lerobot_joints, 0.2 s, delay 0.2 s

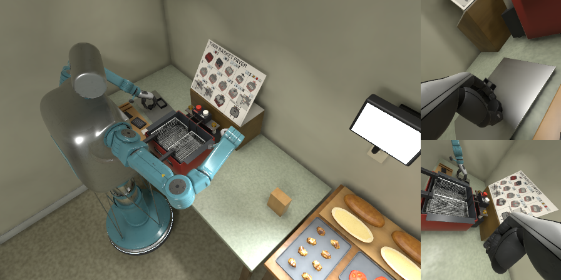R joints 66 91 -56 103 115 -66 -41, 402 -420 1132, 0 0 -100, 64 77 0, 0, tips 21 44 81, 17 48 124, 6 44 75. L joints 64 65 -105 105 21 -28 64, 424 301 843, 0 0 -100, -94 33 0, 29, tips 15 -25 125, 21 -68 125, 4 -69 126. Torso joints 395. Base. Camera -144 -946 2139, 41 47 -78, 75 -66 -1
{"right_j1.pos": 66.1, "right_j2.pos": 90.6, "right_j3.pos": -56.5, "right_j4.pos": 103.2, "right_j5.pos": 114.9, "right_j6.pos": -66.5, "right_j7.pos": -40.9, "right_grip.pos": 0, "right_thumb_x.pos": 20.7, "right_thumb_y.pos": 44.0, "right_thumb_z.pos": 80.7, "right_index_x.pos": 17.3, "right_index_y.pos": 47.7, "right_index_z.pos": 124.5, "right_middle_x.pos": 5.9, "right_middle_y.pos": 43.9, "right_middle_z.pos": 74.7, "left_j1.pos": 63.7, "left_j2.pos": 65.0, "left_j3.pos": -104.8, "left_j4.pos": 104.7, "left_j5.pos": 20.5, "left_j6.pos": -27.7, "left_j7.pos": 64.4, "left_grip.pos": 30, "left_thumb_x.pos": 15.0, "left_thumb_y.pos": -24.7, "left_thumb_z.pos": 124.6, "left_index_x.pos": 21.3, "left_index_y.pos": -68.0, "left_index_z.pos": 125.5, "left_middle_x.pos": 3.5, "left_middle_y.pos": -68.8, "left_middle_z.pos": 125.7, "t1.pos": 394.7, "forward.pos": 0.0, "left.pos": 0.0, "turn_left.pos": 0.0}

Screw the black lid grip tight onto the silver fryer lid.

{"right_j1.pos": 66.1, "right_j2.pos": 90.5, "right_j3.pos": -56.5, "right_j4.pos": 103.2, "right_j5.pos": 114.8, "right_j6.pos": -66.5, "right_j7.pos": -40.9, "right_grip.pos": 0, "right_thumb_x.pos": 20.6, "right_thumb_y.pos": 43.9, "right_thumb_z.pos": 80.6, "right_index_x.pos": 17.3, "right_index_y.pos": 48.5, "right_index_z.pos": 124.7, "right_middle_x.pos": 6.0, "right_middle_y.pos": 43.9, "right_middle_z.pos": 74.6, "left_j1.pos": 53.7, "left_j2.pos": 57.5, "left_j3.pos": -93.1, "left_j4.pos": 109.9, "left_j5.pos": 13.5, "left_j6.pos": -65.5, "left_j7.pos": 100.8, "left_grip.pos": 36, "left_thumb_x.pos": 15.0, "left_thumb_y.pos": -22.2, "left_thumb_z.pos": 124.7, "left_index_x.pos": 21.2, "left_index_y.pos": -71.5, "left_index_z.pos": 125.5, "left_middle_x.pos": 3.5, "left_middle_y.pos": -71.8, "left_middle_z.pos": 125.6, "t1.pos": 394.7, "forward.pos": 0.0, "left.pos": 0.2, "turn_left.pos": 0.0}
